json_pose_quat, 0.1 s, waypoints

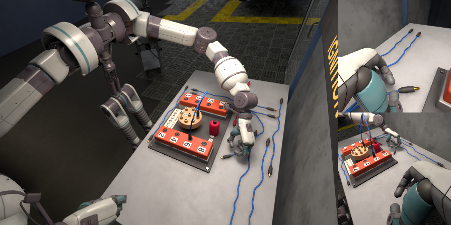R 464 -570 247, -49 34 -80, 74 64 -18, 6, tips 24 39 133, 26 77 135, 8 54 93. L 764 -83 35, -30 -31 -90, -76 65 3, 6, tips 24 -39 133, 27 -78 135, 9 -54 93. Base. Camera 799 -596 807, -43 57 -70, 87 48 -14
{"right": {"position": [0.464, -0.570, 0.247], "rotation": [0.310, -0.419, -0.852, -0.045], "gripper": 0.006, "thumb": [0.024, 0.039, 0.133], "index": [0.026, 0.077, 0.135], "middle": [0.008, 0.054, 0.093]}, "left": {"position": [0.764, -0.083, 0.035], "rotation": [0.205, 0.411, -0.884, 0.080], "gripper": 0.006, "thumb": [0.024, -0.039, 0.133], "index": [0.027, -0.078, 0.135], "middle": [0.009, -0.054, 0.093]}, "base": [0.000, 0.000, 0.000]}

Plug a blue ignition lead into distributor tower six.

{"right": {"position": [0.465, -0.570, 0.247], "rotation": [0.309, -0.419, -0.852, -0.046], "index": [0.027, 0.077, 0.135]}, "left": {"position": [0.767, -0.085, 0.033], "rotation": [0.207, 0.377, -0.900, 0.076], "gripper": 0.005, "thumb": [0.024, -0.039, 0.134], "index": [0.027, -0.077, 0.136]}, "base": [-0.001, 0.000, 0.000]}
